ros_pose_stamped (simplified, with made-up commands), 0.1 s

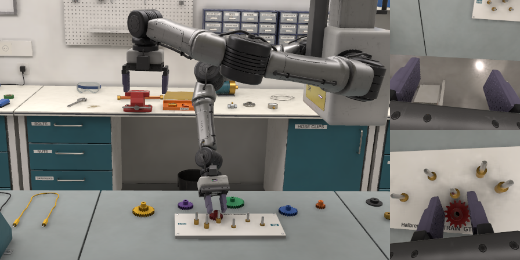R 392 54 49, -12 69 -72, 99 17 0, 36. L 614 167 466, 0 0 -100, -99 12 0, 94. Camera 552 1506 746, -5 -96 -29, -100 5 2
right_pose: {position: {x: 0.3917, y: 0.0536, z: 0.0490}, orientation: {x: -0.596, y: -0.709, z: -0.241, w: 0.288}}
right_gripper: {position: 0.0360}
left_pose: {position: {x: 0.6144, y: 0.1674, z: 0.4661}, orientation: {x: -0.662, y: 0.750, z: -0.002, w: 0.001}}
left_gripper: {position: 0.0940}

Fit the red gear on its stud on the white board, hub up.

right_pose: {position: {x: 0.3916, y: 0.0537, z: 0.0459}, orientation: {x: -0.594, y: -0.712, z: -0.241, w: 0.289}}
right_gripper: {position: 0.0000}
left_pose: {position: {x: 0.6145, y: 0.1673, z: 0.4662}, orientation: {x: -0.662, y: 0.750, z: -0.002, w: 0.001}}
